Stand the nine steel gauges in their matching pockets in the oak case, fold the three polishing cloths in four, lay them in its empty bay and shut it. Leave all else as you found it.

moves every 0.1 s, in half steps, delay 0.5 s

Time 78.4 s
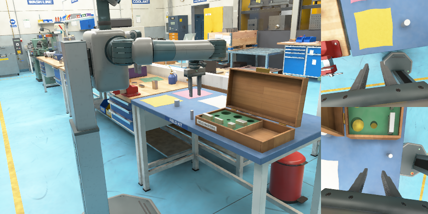C517 R545606659500600502407501462049e560528576 L454579731499600500554500416040e374520756

R438500613511546501500
R439500612511544501500e437508602
R444504607509542502500
R449514595508536500500
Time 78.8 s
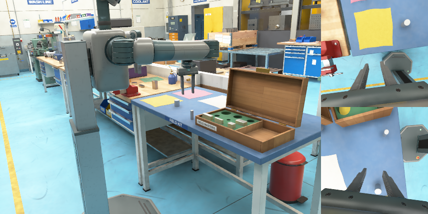C517 R536606677501600507401502485057e554530592 L454579731499600500554500416040e374521757

R462530566506526500500
R477542537504516499503
R490544515
R497536503
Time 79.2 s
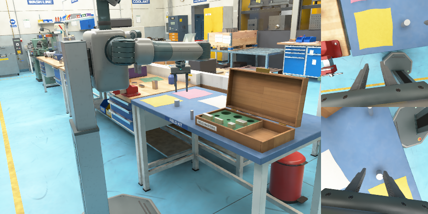C517 R527607695502599511400501509061e545531607 L454579731499600500554500416040e374520757

R498522499
R499510498502500499500
hold
hold
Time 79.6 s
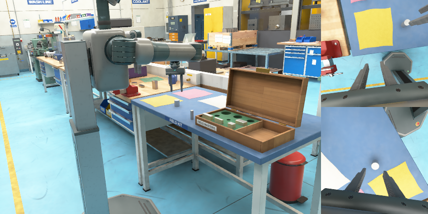C517 R521612706504599513403500523064e539535615 L453579731500600500554500416040e374520757

R499498496
hold
hold
hold
